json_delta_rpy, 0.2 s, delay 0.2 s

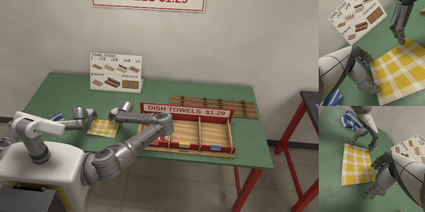R 670 -102 73, 0 1 -100, 59 81 1, 85, tips 10 1 134, 24 102 136, 6 101 135, -11 102 132. L 681 69 45, 2 0 -100, -100 1 -2, 85, tips 10 0 134, 25 -102 135, 7 -102 135, -12 -102 132. Base. Camera -453 -502 1363, 71 6 -70, 10 -99 1

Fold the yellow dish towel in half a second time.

{"right": {"position": {"x": -0.7, "y": 0.8, "z": -1.1}, "rotation": {"roll": 0.2, "pitch": -0.1, "yaw": 7.4}, "grip": 0.81}, "left": {"position": {"x": -0.8, "y": -0.1, "z": -4.6}}}
